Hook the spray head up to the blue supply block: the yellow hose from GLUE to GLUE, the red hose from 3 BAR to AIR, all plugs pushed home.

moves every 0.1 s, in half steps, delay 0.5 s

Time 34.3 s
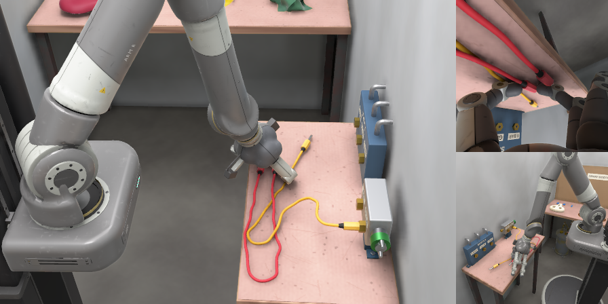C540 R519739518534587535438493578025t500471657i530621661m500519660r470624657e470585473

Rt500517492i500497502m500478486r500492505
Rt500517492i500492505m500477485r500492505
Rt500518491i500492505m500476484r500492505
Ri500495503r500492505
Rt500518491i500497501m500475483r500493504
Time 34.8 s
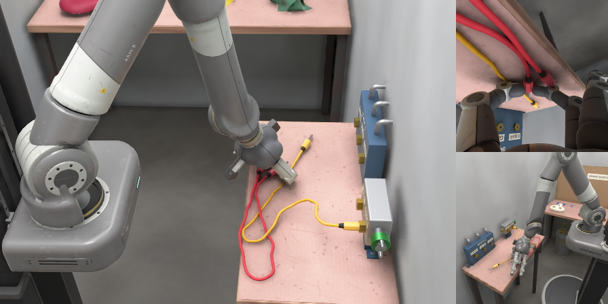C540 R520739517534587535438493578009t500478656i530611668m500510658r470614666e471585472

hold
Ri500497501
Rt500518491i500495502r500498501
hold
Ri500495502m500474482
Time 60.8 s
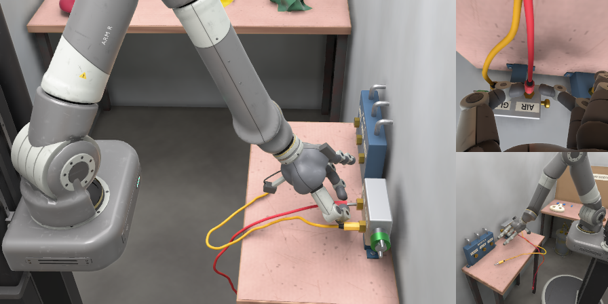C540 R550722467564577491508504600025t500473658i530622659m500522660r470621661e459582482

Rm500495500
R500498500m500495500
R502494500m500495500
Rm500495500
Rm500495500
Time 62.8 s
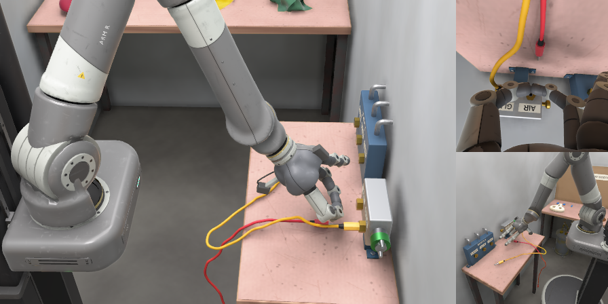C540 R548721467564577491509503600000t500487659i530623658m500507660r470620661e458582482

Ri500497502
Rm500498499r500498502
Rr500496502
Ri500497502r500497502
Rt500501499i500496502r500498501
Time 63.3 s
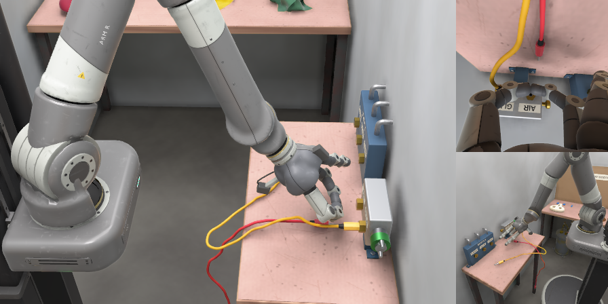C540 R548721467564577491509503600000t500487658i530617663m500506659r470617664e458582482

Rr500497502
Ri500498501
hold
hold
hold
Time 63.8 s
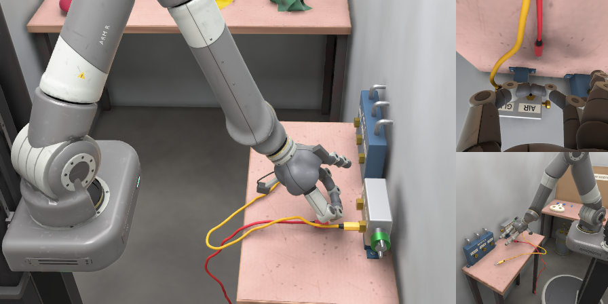C540 R548721467564577491509503600000t500486658i530613666m500506660r470613666e458582482

hold
hold
hold
hold
Rm500499499
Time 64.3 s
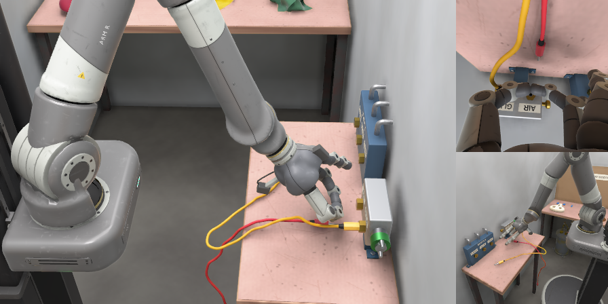C540 R548721467564577491509503600000t500486658i530611667m500506659r470611668e458582482

hold
hold
hold
Rm500498499
hold
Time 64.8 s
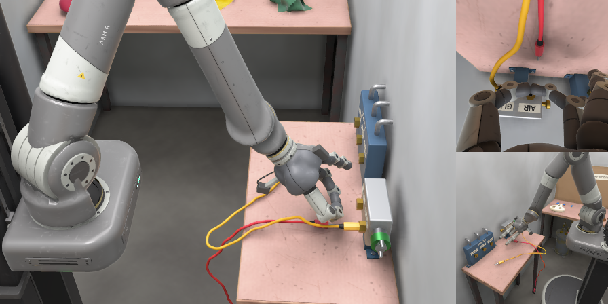C540 R548721467564577491509503600000t500486658i530610667m500506659r470611668e458582482

hold
hold
hold
hold
hold
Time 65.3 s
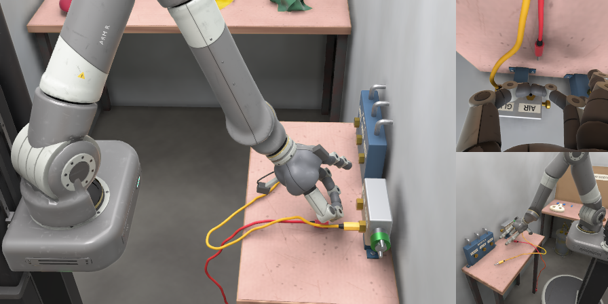C540 R548721467564577491509503600000t500486658i530610667m500507659r470611668e458582482

hold
hold
hold
hold
hold
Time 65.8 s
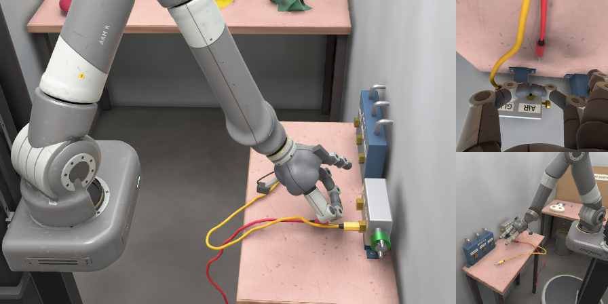C540 R548721467564577491509503600000t500486658i530610667m500507659r470611668e458582482

hold
hold
hold
hold
hold
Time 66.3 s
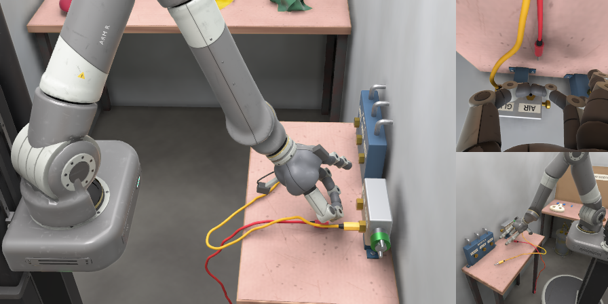C540 R548721467564577491509503600000t500486658i530610667m500507659r470611668e458582482

hold
hold
hold
Rt500502499
hold
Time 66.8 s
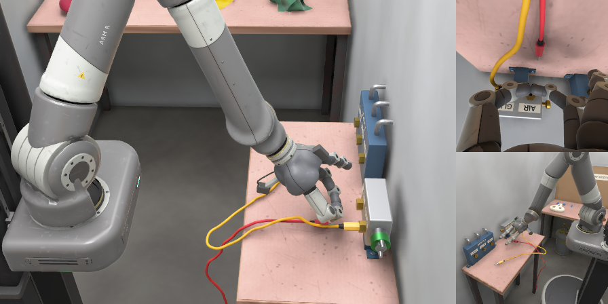C540 R548721467564577491509503600000t500486658i530610667m500507659r470611668e458582482

hold
hold
hold
hold
hold
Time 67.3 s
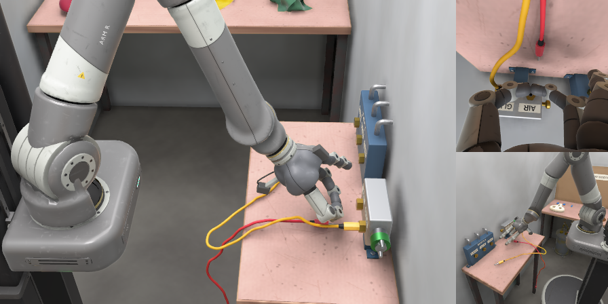C540 R548721467564577491509503600000t500486658i530610667m500507659r470611668e458582482

hold
hold
hold
hold
hold
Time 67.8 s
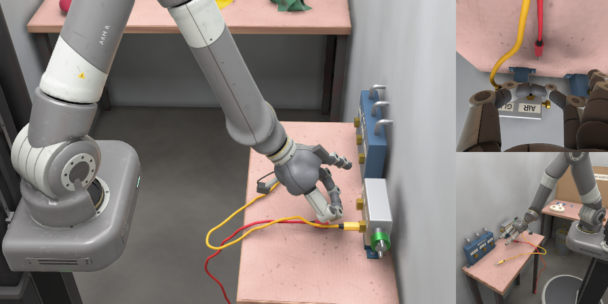C540 R548721467564577491509503600000t500486658i530610667m500507659r470611668e458582482

hold
hold
hold
hold
hold
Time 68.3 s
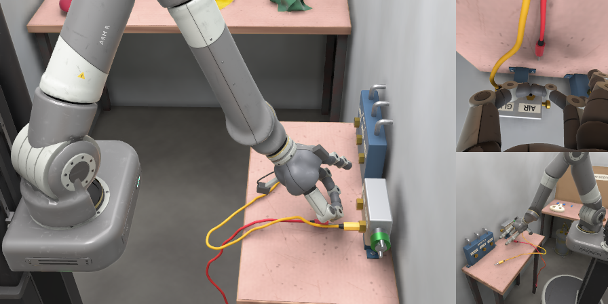C540 R548721467564577491509503600000t500486658i530610667m500507659r470611668e458582482

hold
hold
hold
hold
hold
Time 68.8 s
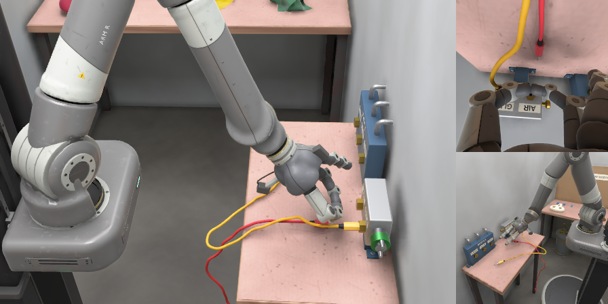C540 R548721467564577491509503600000t500486658i530610667m500507659r470611668e458582482

hold
Rt500501499
hold
hold
hold
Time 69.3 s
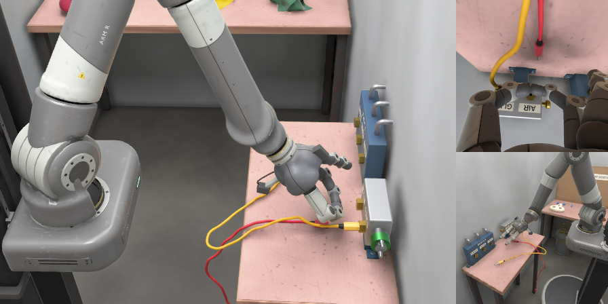C540 R548721467564577491509503600000t500486658i530610667m500507659r470611668e458582482

hold
hold
hold
hold
hold
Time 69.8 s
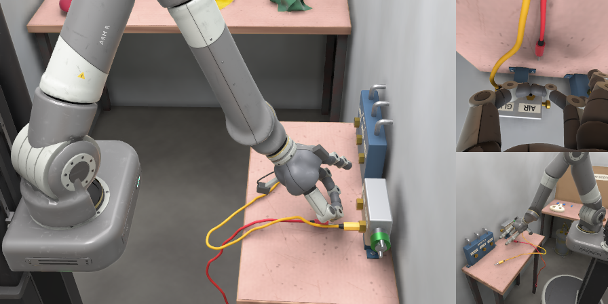C540 R548721467564577491509503600000t500486658i530610667m500507659r470611668e458582482

hold
hold
hold
hold
hold
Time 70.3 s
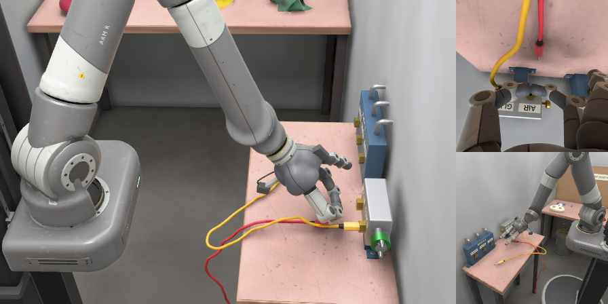C540 R548721467564577491509503600000t500486658i530610667m500507659r470611668e458582482

Rt500502499
R498498500502500500500t500501499i500501500m500499499r500501499
R491496503504500503500t500497499i500506496m500505500r500506496
R483500505508500503500t500492501i500511492m500511501r500512491
R476510510511500506500t500491501i500512490m500513501r500512490
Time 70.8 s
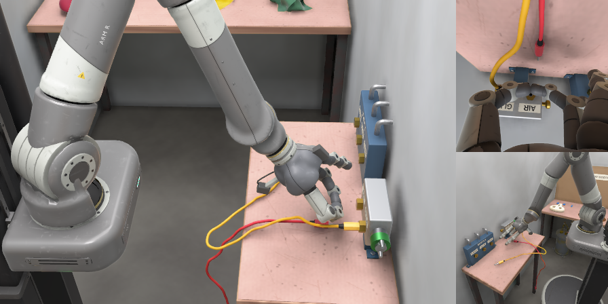C540 R548721467564577491509503600000t500486658i530610667m500507659r470611668e458582482

R474522512511500506500t500494501m500509501r500509493
R476532512511500506500t500497500
R480532509509500506500
R491522503
R496512501t500499500
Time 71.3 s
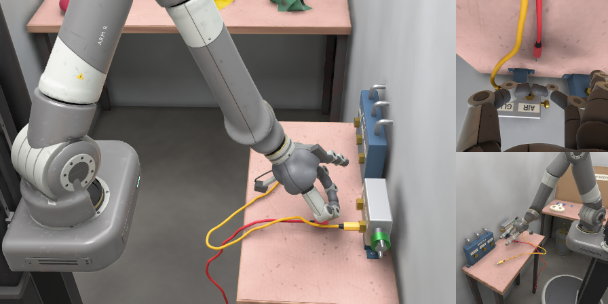C540 R546722468562578495509499600008t500482658i530618662m500513660r470618662e458580477

R500506502
hold
hold
hold
hold
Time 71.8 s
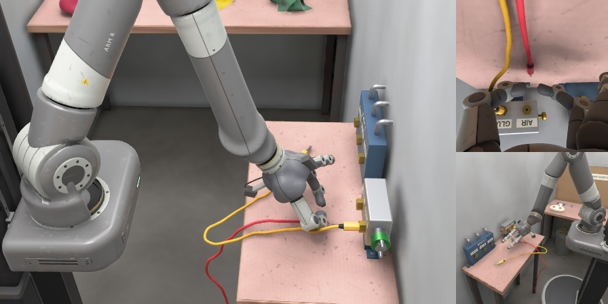C540 R541729470559581500510493599018t500478658i530624657m500520660r470625657e463581475

R498506500501498506500
R498512500502496512500
R496518497501494520500
R494524497500494526500
R496528497500496524500
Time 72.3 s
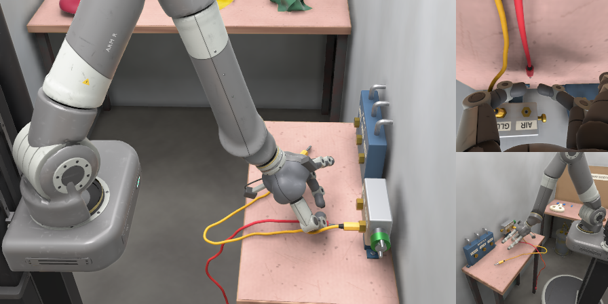C540 R541729471559581500510493599019t500478658i530624657m500520660r470625657e463582475

R498528498501496518500
R500522500502498512500
R500516500t500504500m500496500
R498512500t500505500m500495500
R500510500502500500500t500505500m500495500
